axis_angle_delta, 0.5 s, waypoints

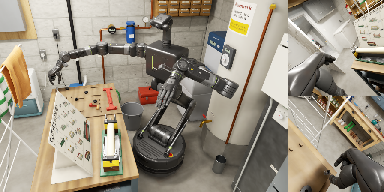R 605 -616 71, 0 0 -100, 95 -32 0, 15, tips 15 25 124, 15 68 125, 6 44 74, -10 40 66, -22 39 60. L 495 329 273, 34 7 -94, -92 -18 -35, 96, tips 15 12 123, 21 -106 124, 4 -106 125, -13 -107 122, -28 -104 102. Base. Camera 1239 829 881, -64 -54 -54, -66 75 3

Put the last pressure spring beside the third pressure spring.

right position: 0.0 0.1 -4.0; gripper: 0.8; thumb: 0.0 0.5 0.0; index: 0.0 -0.5 0.0; middle: 0.0 0.0 0.0; ring: 0.0 0.0 0.0; little: 0.0 0.0 0.0
left position: 0.0 0.0 0.0
base: 0.0 0.0 0.0
